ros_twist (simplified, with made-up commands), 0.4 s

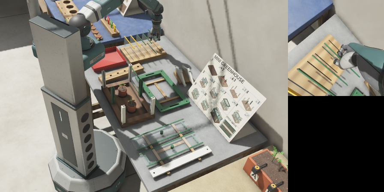R 648 -51 102, -54 26 -80, 72 -35 -60, 0, tips 21 61 114, 23 67 93, 5 69 98. Base. Camera -870 -1009 1233, 62 40 -68, 58 -82 5

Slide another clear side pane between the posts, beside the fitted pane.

twist: {linear: {x: -0.038, y: -0.046, z: 0.143}, angular: {x: -0.01, y: 0.00, z: 0.02}}
gripper: {position: 0.000}
thumb: {thumb_x: 0.000, thumb_y: 0.000, thumb_z: 0.000}
index: {index_x: 0.000, index_y: 0.000, index_z: 0.000}
middle: {middle_x: 0.000, middle_y: 0.000, middle_z: 0.000}
cmd_vel: {linear: {x: 0.000, y: 0.000}, angular: {z: 0.000}}
